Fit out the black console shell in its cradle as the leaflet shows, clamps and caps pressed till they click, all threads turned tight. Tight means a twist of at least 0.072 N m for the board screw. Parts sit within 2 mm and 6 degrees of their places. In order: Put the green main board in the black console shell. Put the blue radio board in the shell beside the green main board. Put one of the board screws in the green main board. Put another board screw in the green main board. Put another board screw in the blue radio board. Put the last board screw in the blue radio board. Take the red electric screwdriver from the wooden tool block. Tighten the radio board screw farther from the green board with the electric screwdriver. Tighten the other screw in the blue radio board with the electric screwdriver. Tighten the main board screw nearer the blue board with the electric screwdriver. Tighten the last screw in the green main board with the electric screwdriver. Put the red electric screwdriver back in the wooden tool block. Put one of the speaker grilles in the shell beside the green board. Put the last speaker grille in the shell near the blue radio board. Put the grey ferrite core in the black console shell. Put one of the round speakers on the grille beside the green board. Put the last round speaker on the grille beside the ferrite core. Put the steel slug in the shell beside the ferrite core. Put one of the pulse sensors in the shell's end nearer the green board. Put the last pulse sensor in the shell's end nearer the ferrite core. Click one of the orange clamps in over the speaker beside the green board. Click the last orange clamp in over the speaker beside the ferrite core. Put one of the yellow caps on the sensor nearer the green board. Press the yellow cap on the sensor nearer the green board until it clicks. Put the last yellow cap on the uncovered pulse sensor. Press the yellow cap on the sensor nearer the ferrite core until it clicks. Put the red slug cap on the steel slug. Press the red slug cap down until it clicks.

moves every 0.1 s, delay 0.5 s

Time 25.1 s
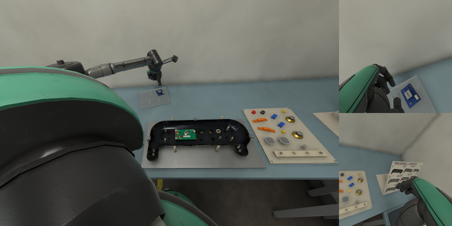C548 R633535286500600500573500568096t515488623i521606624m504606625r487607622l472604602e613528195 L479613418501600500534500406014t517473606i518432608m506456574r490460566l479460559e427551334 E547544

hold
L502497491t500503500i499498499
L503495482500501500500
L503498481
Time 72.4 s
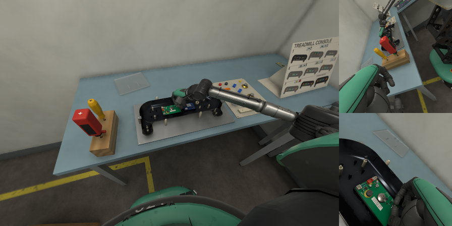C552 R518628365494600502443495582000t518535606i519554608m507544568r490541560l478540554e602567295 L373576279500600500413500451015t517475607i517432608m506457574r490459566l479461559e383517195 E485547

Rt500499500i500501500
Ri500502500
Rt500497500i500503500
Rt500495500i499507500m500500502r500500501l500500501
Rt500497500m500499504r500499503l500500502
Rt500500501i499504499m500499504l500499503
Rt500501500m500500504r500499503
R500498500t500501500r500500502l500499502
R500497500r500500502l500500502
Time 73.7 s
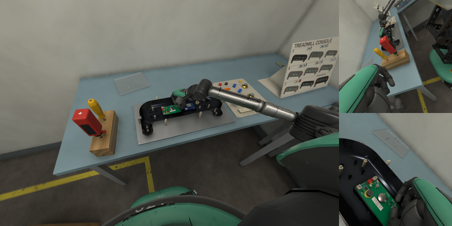C552 R518628365494600502443495582005t518532606i518561608m507544573r490540564l479539558e602567295 L373576279500600500413500451015t517475607i517432608m506457574r490459566l479461559e383517195 E485547

R511461500500503500500
R523461500499507500500e517478495
R537474500499511500500e523476488
R548488501499513499500
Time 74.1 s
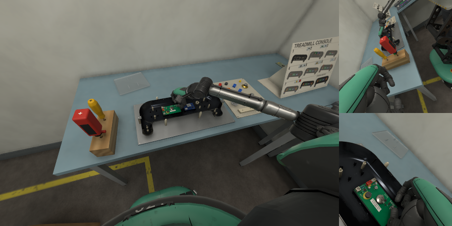C552 R518623365494600502443495582005t518532606i518561608m507544574r490540566l479539559e603566295 L373576278500600500413500451015t517475607i517432608m506457574r490459566l479461559e383517195 E485547

R553497501499514499500
R553499501499515500500
R552500501499515500500
R552501500499515499500
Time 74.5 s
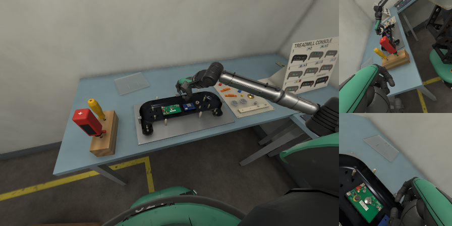C552 R528608365494600502451495587005t518532606i518561608m507544574r490540566l479539559e611557292 L373576278500600500413500451015t517475607i517432608m506457574r490459566l479461559e383517195 E485547

R553500500499515499500
R553499501499515499500
R553500501499515499500
R553501501499515499500
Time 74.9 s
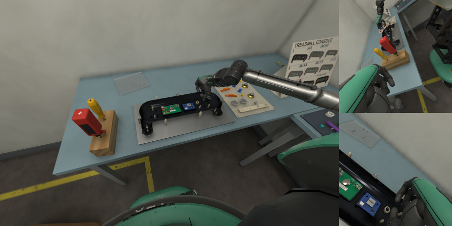C552 R551607365495600502472496596005t518532606i518561608m507544574r490540566l479539559e620548282 L373575278500600500413500451015t517475607i517432608m506457574r490459566l479461559e383517195 E485547

R553500501499515499500
R553500501499515499500
R553500501499515498500
R553499501499515499500
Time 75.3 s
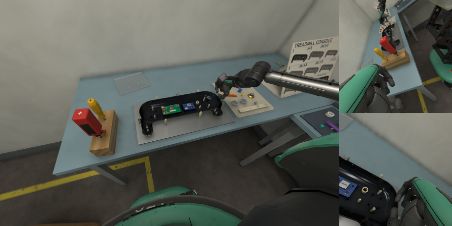C552 R571607365497600502491498600005t518532606i518561608m507544574r490540566l479539559e625540275 L373575278500600500413500451015t517475607i517432608m506457574r490459566l479461559e383517195 E485547

R553500500499515499500
R553500500499515499500
R553501501499515499500
R550505501500515499500
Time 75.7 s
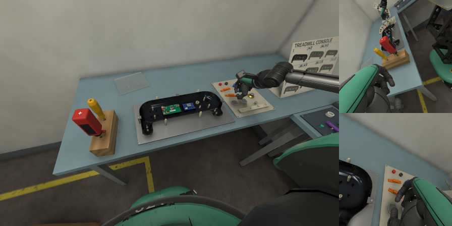C552 R597607366499600501517499599005t518532606i518561608m507544574r490540566l479539559e627531268 L373575278500600500413500451015t517475607i517432608m506457574r490459566l479461559e383517195 E485547

R540519501500512499500
R527533500500508499500
R513535500
R503527500500501499500
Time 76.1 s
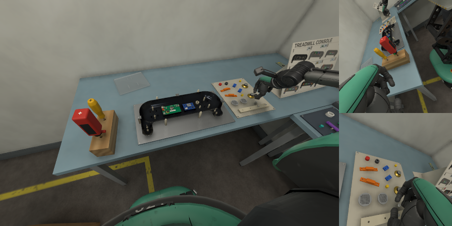C552 R620607366499600500539500592005t518532606i518561608m507544574r490540566l479539559e628528265 L373575278500600500413500451015t517475607i517432608m506457574r490459566l479461559e383517195 E485547

R500515500
R500504500
hold
hold
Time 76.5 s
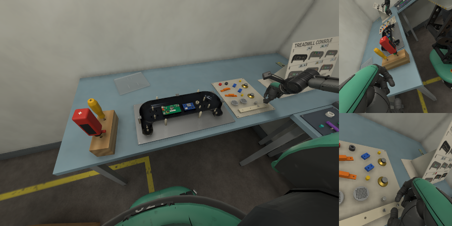C552 R633617366500600500550500586005t518532606i518561608m507544574r490540566l479539559e627531267 L373575278500600500413500451015t517475607i517432608m506457574r490459566l479461559e383517195 E485547

R499506500t500497500i500503500
R499512500
R499515500t500498500
R500513500
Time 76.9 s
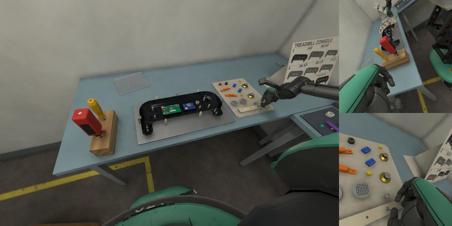C552 R634622366501600500550500586005t518532606i518561608m507544574r490540566l479539559e627534269 L373575278500600500413500451015t517475607i517432608m506457574r490459566l479461559e383517195 E485547

R499507500
hold
hold
hold
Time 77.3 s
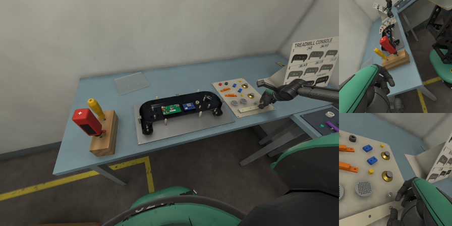C552 R633626366501600500550500586009t518530606i518564608m507544574r490540566l479539559e627536270 L373575278500600500413500451015t517475607i517432608m506457574r490459566l479461559e383517195 E485547

R500500500
Rt500503500i500497500
Rt500505500i500495500
hold
Ri501495500
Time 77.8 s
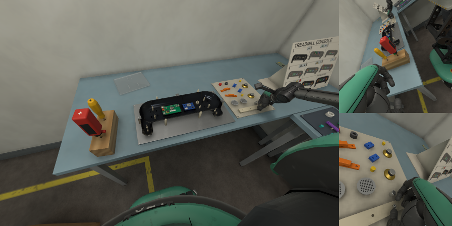C552 R633628366501600500550500586009t518530606i518564608m507544574r490540566l479539559e626538271 L373575278500600500413500451015t517475607i517432608m506457574r490459566l479461559e383517195 E485547

Ri501495500
Rt500501500i501495500
Rt500502500i500495500
Rt500503500i500495500
Rt500499499i500499499
Rt501502498i501497498m500500499r500500498l500500499
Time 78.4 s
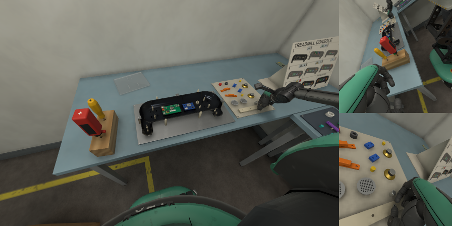C552 R633628366501600500550500586001t518535606i519559608m507544574r490540566l479539559e626538271 L373575278500600500413500451015t517475607i517432608m506457574r490459566l479461559e383517195 E485547

Rt501504497i501496497m500500497r500500497l501500497
hold
Ri500497498m500500497r500500497
R501498500t500502499i500498499m500500497r500500497l500500498
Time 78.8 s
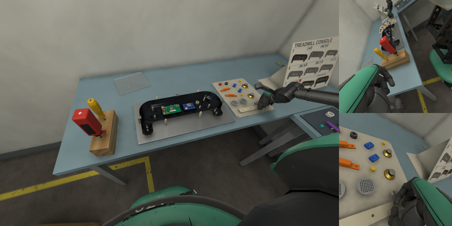C552 R633628366501600500550500586000t518535607i519555609m507544574r490540566l479539559e626538271 L373575278500600500413500451015t517475607i517432608m506457574r490459566l479461559e383517195 E485547

R501496500m500500497
R500493500r500501498l500501498
R499490500
R500479500
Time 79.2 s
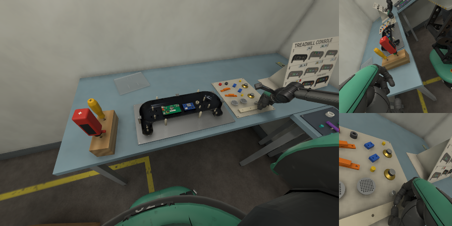C552 R633628366501600500550500586000t518535606i519554608m507544572r490540563l479539557e626538271 L373575278500600500413500451015t517475607i517432608m506457574r490459566l479461559e383517195 E485547

R498467500
R489459500500499500500
R477460500
R462474500500498500500
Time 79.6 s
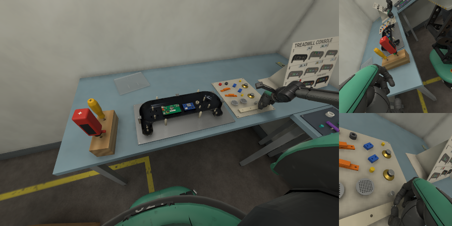C552 R633626366501600500550500586000t518535606i519554608m507544568r490540560l479540555e627536270 L373575278500600500413500451015t517475607i517432608m506457574r490459566l479461559e383517195 E485547

R451489500499497500500t500503499i501497498m500500499r499501500
R447497500499497500500t500504498i501496498m500500498r499501499l500500499
R447499500500497500500m500500497r500501498l500501498
R447500500t500505498i501495498
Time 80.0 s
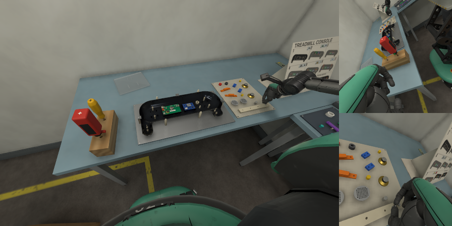C552 R631614366501600500550499587000t518535606i519554608m507544568r490541560l479540554e627530267 L373575278500600500413500451015t517475607i517432608m506457574r490459566l479461559e383517195 E485547

R446500500500498501500m500501498r500501498l500501498
R446500500499497501500m500501498r500501498
R446500500499497500500e490523520
R446500500500497500500t501504498i500496497
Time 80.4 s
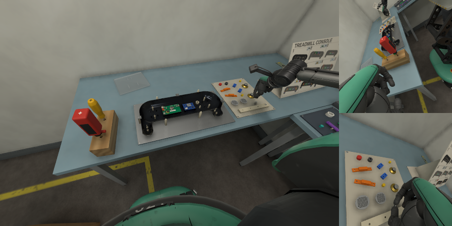C552 R609607366501600500547500589000t518535606i519554608m507544567r490541560l479540554e627532269 L373575278500600500413500451015t517475607i517432608m506457574r490459566l479461559e383517195 E485547

R446499500500497500500t501503499i500497498m500500501r500500501l501500501
R447501499499497500500m500499502l501499502
R447500500500497500500m500499503r500499502
R447500500500497500500m500499503r500499502l500499502
